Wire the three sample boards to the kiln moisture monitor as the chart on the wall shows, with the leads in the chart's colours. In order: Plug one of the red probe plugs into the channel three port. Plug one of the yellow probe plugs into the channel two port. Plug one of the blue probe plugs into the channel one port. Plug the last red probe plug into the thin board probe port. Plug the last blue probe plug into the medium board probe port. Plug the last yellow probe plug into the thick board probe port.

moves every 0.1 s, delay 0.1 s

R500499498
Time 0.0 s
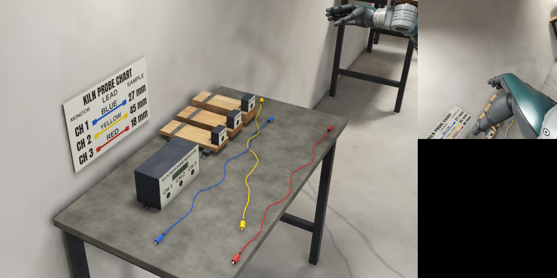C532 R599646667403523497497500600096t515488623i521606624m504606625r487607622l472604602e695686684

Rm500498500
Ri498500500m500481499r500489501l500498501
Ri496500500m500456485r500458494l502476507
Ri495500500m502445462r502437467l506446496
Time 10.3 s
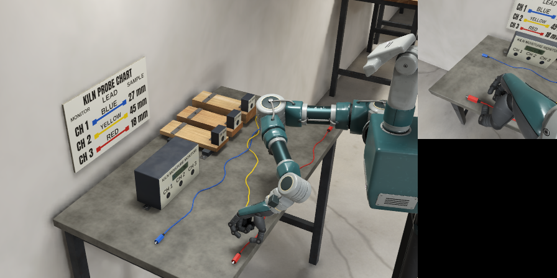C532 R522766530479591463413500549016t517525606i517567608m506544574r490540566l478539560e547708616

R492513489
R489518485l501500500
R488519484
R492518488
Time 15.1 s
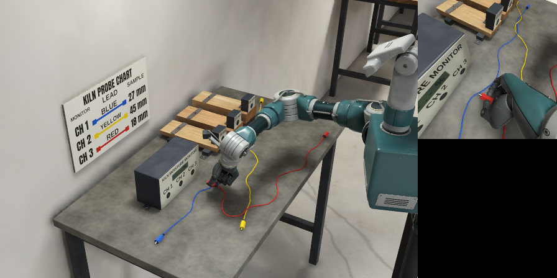C532 R497771601450584480534541585002t518536606i518560608m506545562r490543555l478542551e566720649

R489504513
R493502504
hold
hold
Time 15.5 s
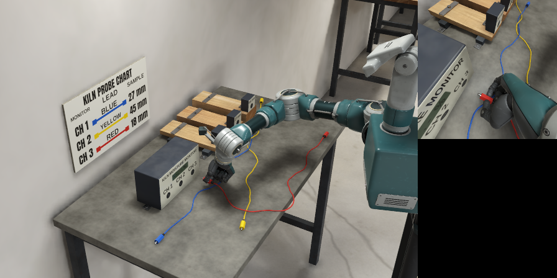C532 R494773609449584481539542582002t518536606i518560608m506545562r490543555l478542551e568720652

hold
hold
R495498506
R489497512499499499500
R488496513
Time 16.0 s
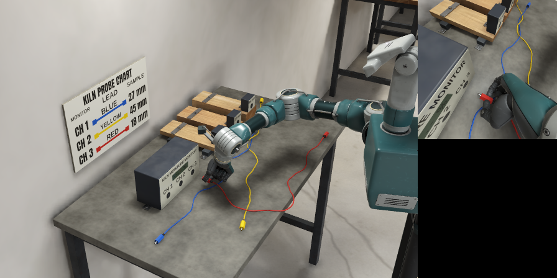C532 R492773611449584481539542582002t518536606i518560608m506545562r490543555l478542551e568720652

R489497511
R491498508500499500500
R492498505
R494498503
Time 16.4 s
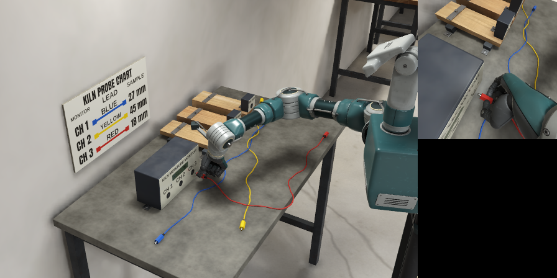C532 R488772615450584479538543582002t518536606i518560608m506545562r490543555l478542551e568719652

R496499502t501505497i501494497m500500501r500500501
R497499501t501509495i501491495l501499501
R498498500t502511494i502490494
R497498500t502514493i503487493
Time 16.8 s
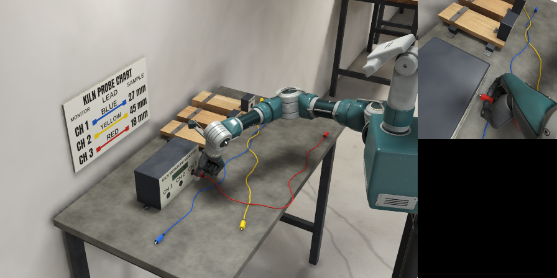C532 R486772616451584479538543582002t518536606i518560608m506545563r490543556l478542551e567718651

R497498501t502516491i503485491l500500499
R496497501t503518489i503482489
R495496501t504519487i502480485r500500499
R494497502t505521485i504478484
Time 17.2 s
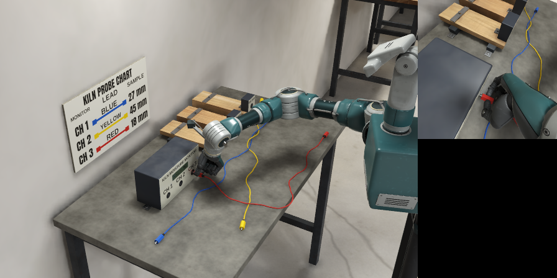C532 R485771616451584479539543582001t516537606i519560608m506545563r490543556l478542551e567718651

R493497503t505522485m500500499
R491497503t506522485
R490497503
R489496503t505522485
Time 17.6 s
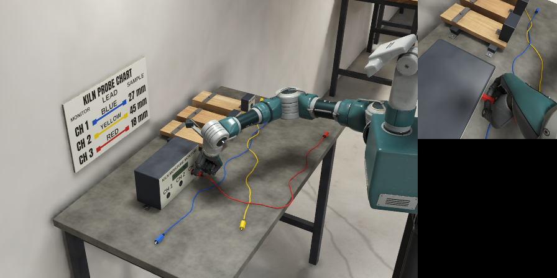C532 R484771617451585479539542582001t516537606i518560608m506545563r490543556l478542551e566718650

R490496503
R489496503
hold
hold
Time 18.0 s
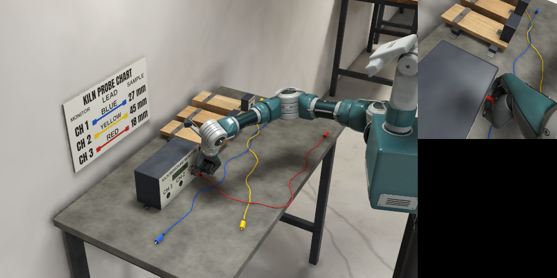C532 R483771617451585479539542581001t514537606i518561608m506545562r490543556l478542551e565718649

R496497501
R501498499
R503498498
R504498498
R504498498
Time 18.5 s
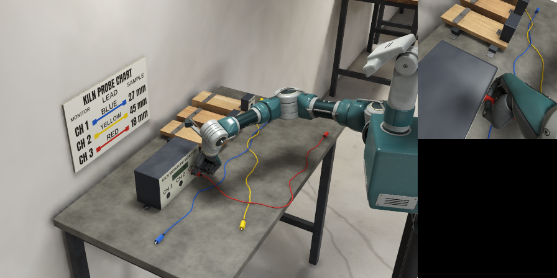C532 R483771617450584480539543581001t515537606i518561608m506545562r490543556l478542551e566718650

hold
hold
Rt502512493i502487493
Rt499500500i500499500
Rt500499500i500501500
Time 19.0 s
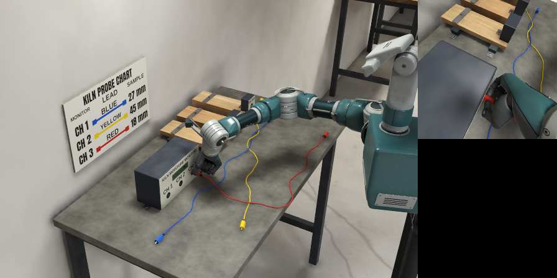C532 R483771617450584479539543582001t515537606i518560608m506545562r490543556l478542551e566718651

Rt500498500i500502500
Rt500497500i500502499
Rt500497500i500503500
Rt501494500i500504499m500499505r500499502l500499501
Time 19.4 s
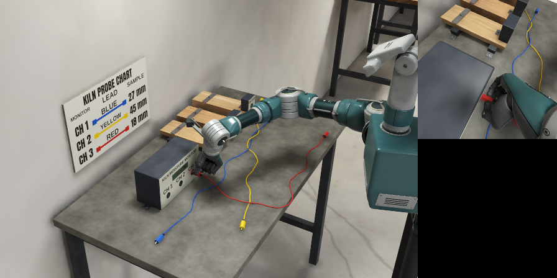C532 R484771617450584479538543582004t515535606i518562608m506545562r490543556l478542551e566718651

Rm500498507r500498506l501498505
Rt501496500m500498508r500499505l501499504
Rt501498500m500500506r500499503l501499506
R504496499t501497500i499502500m500501504r500498504
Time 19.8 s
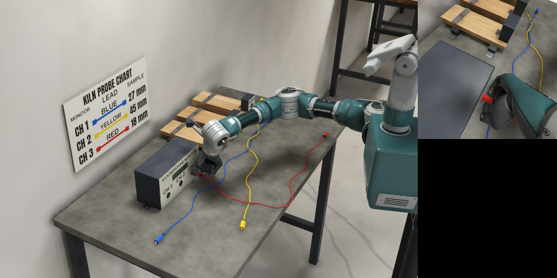C532 R484771617450584479538543582011t516529606i518566608m506543569r490541561l478540554e566718651

R509489500m500501503l500499504
R516484498l500500502
R522482493r500500502
R528483486502497500500r500501501
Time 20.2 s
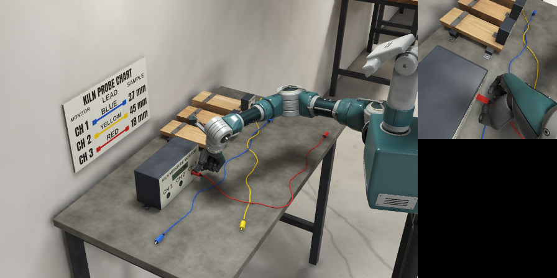C532 R488767617450584479538543582015t517526606i517568608m506544574r490539564l478539559e568716653

R532484478504490501500r500501501
R530487473507483503500
R523490472509476505500
R518494473510472506500
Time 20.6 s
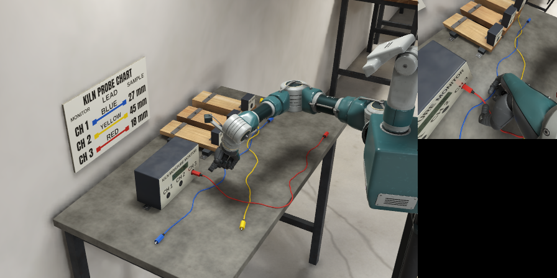C532 R500761609451584478526539589015t517526606i517568608m506544574r490540566l478539559e571714657

R516495474510471507500
R515496474509471508500
R515496474507471508500
R515497474506471507500
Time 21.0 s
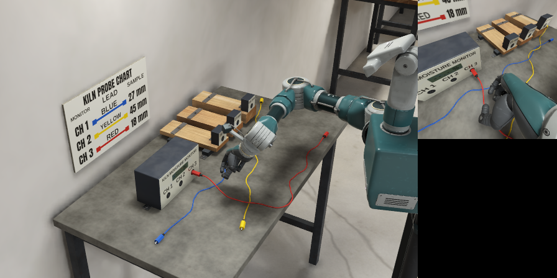C532 R507758598453583470483525595015t517526606i517568608m506544574r490540566l478539559e573712659

R515499475506470506500
R514500474505470505500
R513501474505470504500
R513504474506470502500
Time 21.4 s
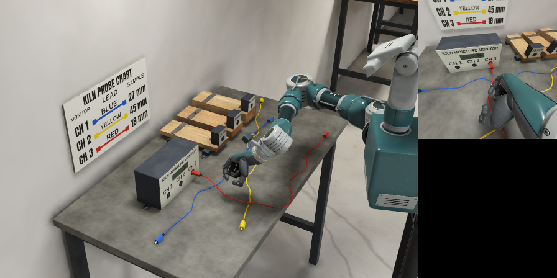C532 R513758588460582459446515583015t517526606i517568608m506544574r490540566l478539559e577712662

R513505475508470500500
R512509475508470500500e501495501
R512513475508471501500e498496498
R511516478507475501500
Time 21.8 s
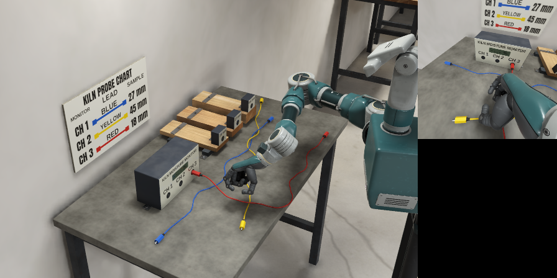C532 R518760577478586454415506553015t517526606i517568608m506544574r490540566l478539559e579710663

R509516483505481501500
R506513489503488501500
R503506494502494501500
hold
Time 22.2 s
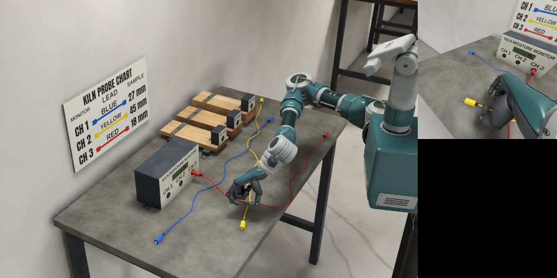C532 R523767569492590458402501521015t517526606i517568608m506544574r490540566l478539559e577711662

R501500499
hold
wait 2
R500505492
R498511484
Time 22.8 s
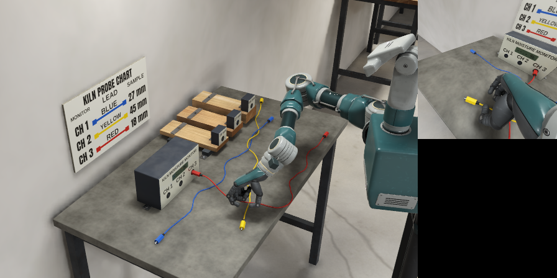C532 R523768569492591458402501519015t517526606i517568608m506544574r490540566l478539559e577711662

R497516479
R497517480500500500500
R499516485
R500513491
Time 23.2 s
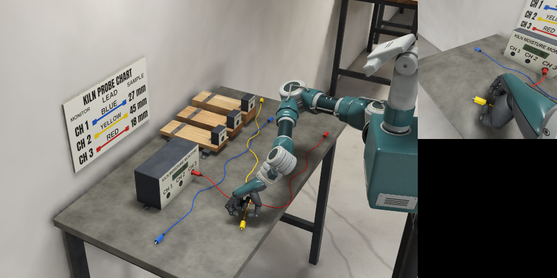C532 R522774561493591458402501519015t517526606i517568608m506544574r490540566l478539559e571716656

R501512496
R501512498
hold
R501503499
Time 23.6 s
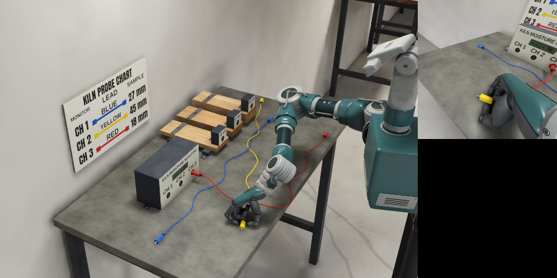C532 R522779559492591458402501519015t517526606i517568607m506544574r490540566l478539559e570720654

Rt500505501i500495501
Rt500510500i501490501
Rt500508497i501493497m500500499r500500499l500500499
Rt502516492i503486492m500500497r500500497l501500497
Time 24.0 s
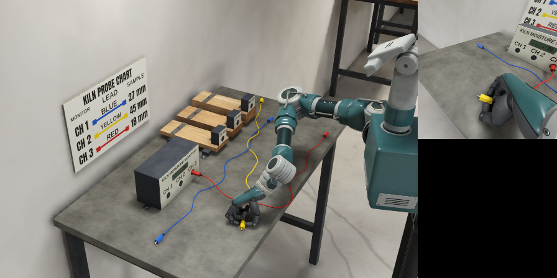C532 R522779559492590458402500519006t518532606i518562607m506544574r490540566l478539559e570720654

Rt503521488i504482488m500500497
Rt502519490i503483491m500500497r500500497l501501497
Rt502519489i504482490m500500497r500500497
Rt502520489m500500497l500500498
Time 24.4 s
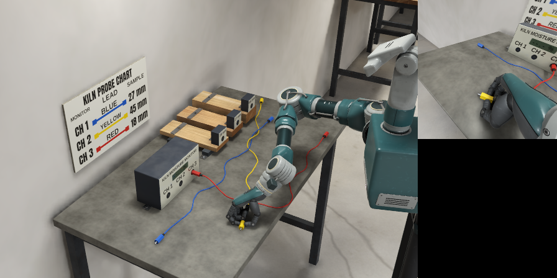C532 R522780559493591458402501519001t519536604i519560605m506544570r490540562l479540556e570721654

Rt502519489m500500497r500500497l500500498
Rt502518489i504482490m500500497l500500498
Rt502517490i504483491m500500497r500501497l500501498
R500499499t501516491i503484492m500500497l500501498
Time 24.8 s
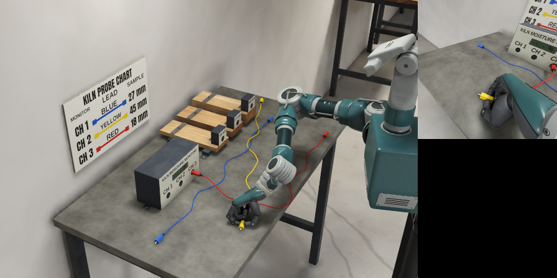C532 R522780559492591458402501519000t519537605i518560606m506544566r490540559l479540553e570720654

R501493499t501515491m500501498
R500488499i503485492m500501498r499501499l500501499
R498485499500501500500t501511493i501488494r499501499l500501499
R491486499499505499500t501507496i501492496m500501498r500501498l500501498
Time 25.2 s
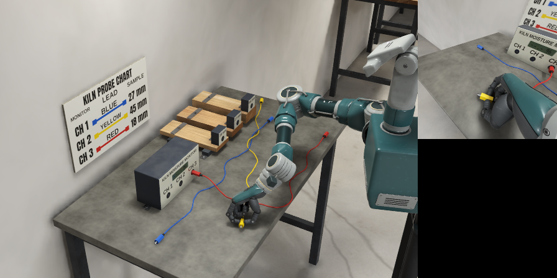C532 R522776559493591458402501519001t518536605i519560607m506545563r490541557l478541552e570719654

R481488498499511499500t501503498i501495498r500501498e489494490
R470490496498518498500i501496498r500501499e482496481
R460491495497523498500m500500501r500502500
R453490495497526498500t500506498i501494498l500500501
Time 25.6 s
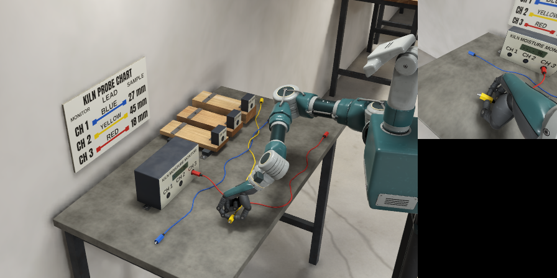C532 R511772558487590458408504538002t518536605i518560607m506546561r490542555l478542550e565717650

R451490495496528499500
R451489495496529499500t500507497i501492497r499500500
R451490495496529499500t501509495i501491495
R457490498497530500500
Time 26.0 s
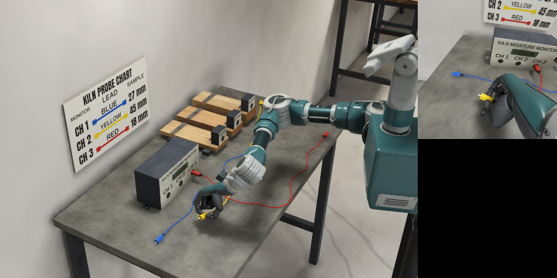C532 R490767557472588461431510572002t518536606i518560608m506546562r490544556l478542551e556717635

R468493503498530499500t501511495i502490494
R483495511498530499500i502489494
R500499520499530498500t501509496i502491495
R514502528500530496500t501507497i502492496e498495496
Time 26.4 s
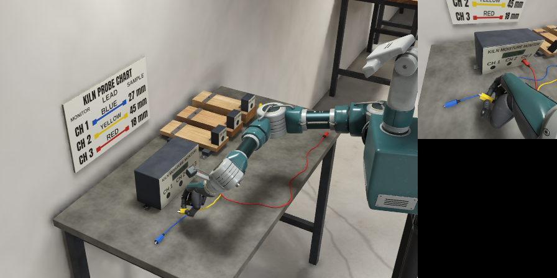C532 R477765560459587473469515594002t518536606i518560608m506546562r489543556l478542551e549717620

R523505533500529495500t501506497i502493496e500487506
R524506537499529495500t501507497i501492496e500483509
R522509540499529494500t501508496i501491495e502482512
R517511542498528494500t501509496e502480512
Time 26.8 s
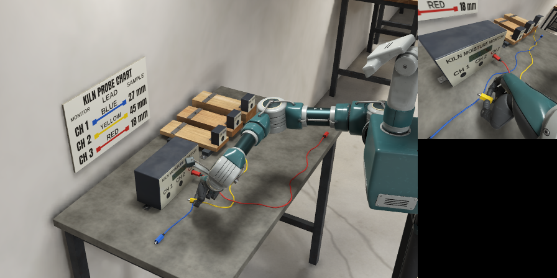C532 R486767576457590490512517598002t518536606i518560608m506546562r489543556l478542551e549713621

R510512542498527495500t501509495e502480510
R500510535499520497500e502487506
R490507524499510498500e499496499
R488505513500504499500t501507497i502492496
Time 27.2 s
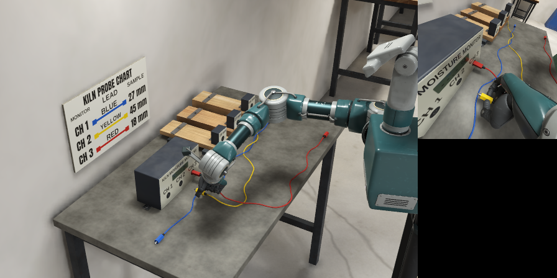C532 R488772593460592502544518588002t518536606i518560608m506546562r489543556l478542551e550706626

Rt500504498i501495497
R499500500500500500500t500503499
hold
hold
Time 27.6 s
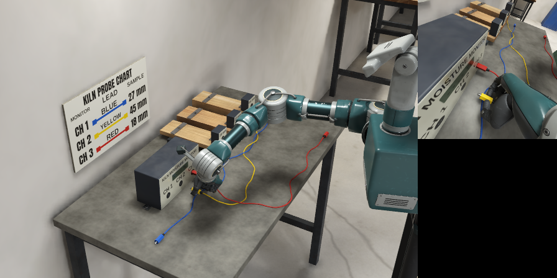C532 R485773595461592502546518587002t518535606i518560607m506546562r489543556l478542551e550706625

Rt501504498
hold
hold
R494498503500499500500
